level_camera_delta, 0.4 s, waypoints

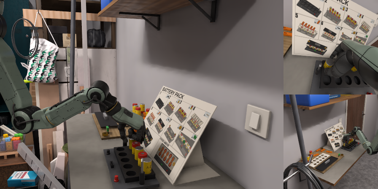R -29 382 895, 2 97 26, 100 0 -7, 27, tips 20 24 149, 19 88 150, 8 53 83, -14 51 74. Base. Camera 453, 0 20 98, 100 -2 0

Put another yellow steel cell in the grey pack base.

R500473501500500500499t500500500m500499506r500498505
